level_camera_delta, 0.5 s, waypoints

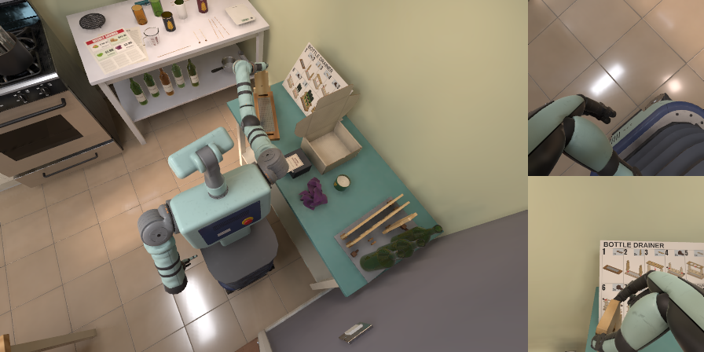R 23 992 1140, 0 72 70, 99 -9 9, 29, tips 12 11 104, 13 68 105, 5 38 53. L -357 1568 197, 61 62 49, 56 -78 28, 81, tips 13 10 103, 18 -89 104, 3 -90 105. Base. Camera 2036, 4 90 43, 100 -4 0

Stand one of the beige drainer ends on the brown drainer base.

R505504500500500500485t501521496i502480497m500500500 L500500500500500500500t500500500i500500500m500500500 B500500500
